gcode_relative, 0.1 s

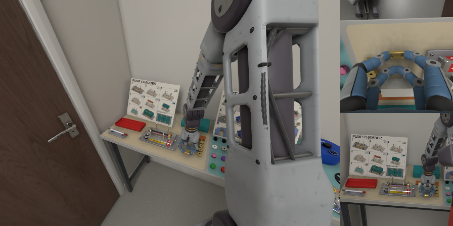R 668 -67 24, 0 0 -100, 64 76 0, 24, tips 18 -18 145, 18 21 146, -18 4 145, -18 -5 145. Base. Head -18 33. Camera 297 162 541, 80 -26 -54, -31 -95 0

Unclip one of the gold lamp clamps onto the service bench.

G91 G1 X0.2 Y0.0 Z-2.5 A0.0 B0.0 C0.0 S8.6
M100 (thumb) 0.0 -12.8 9.4
M100 (index) 0.0 17.6 15.5
M100 (middle) 0.0 15.7 18.1
M100 (ring) 0.0 -15.3 17.3
